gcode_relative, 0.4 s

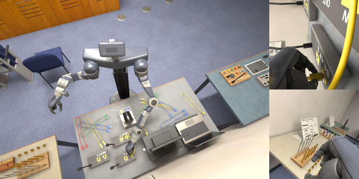R 410 -471 429, 47 -2 -88, 61 -72 34, 16, tips 15 25 125, 15 69 126, 7 44 74, -10 40 66, -21 39 59. L 736 98 59, 76 23 -60, -34 94 -8, 0, tips 8 -39 122, 15 -63 126, 7 -45 63, -10 -43 56, -22 -42 51. Base. Camera 734 129 1477, -43 1 -90, 4 100 0

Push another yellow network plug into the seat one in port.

T1 G91 G1 X-0.4 Y-0.2 Z0.1 A0.0 B0.0 C0.0 S16.0
T2 G91 G1 X1.0 Y2.3 Z-2.5
